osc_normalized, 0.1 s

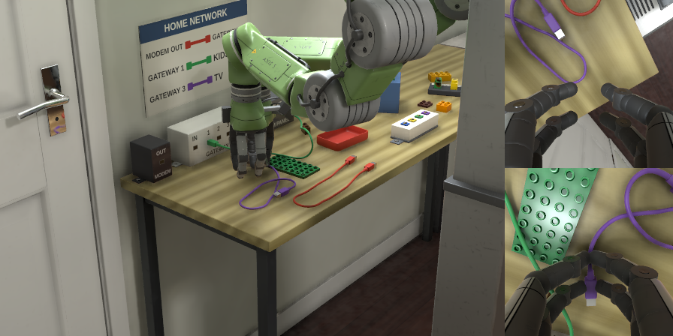R 512 -59 32, 0 0 -100, -44 90 0, 0, tips 18 -4 147, 18 7 146, -18 14 146, -18 -10 145. L 396 103 104, 0 1 -100, -82 58 0, 25, tips 18 20 147, 18 -20 147, -18 -20 147, -18 20 146. Base. Camera -586 1147 756, 62 -67 -42, -74 -67 -2

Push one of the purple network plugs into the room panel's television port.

[-0.037, -0.064, 0.003, 0.000, -0.002, -0.164, 1.00, 0.000, 0.000, 0.000, 0.000, 0.000, 0.000, 0.000, 0.000, 0.000, 0.000, 0.000, 0.000, -0.005, -0.021, -0.004, -0.001, 0.002, 0.007, 0.61, 0.000, 0.000, 0.000, 0.000, 0.000, 0.000, 0.000, 0.000, 0.000, 0.000, 0.000, 0.000, 0.000, 0.000, 0.000]
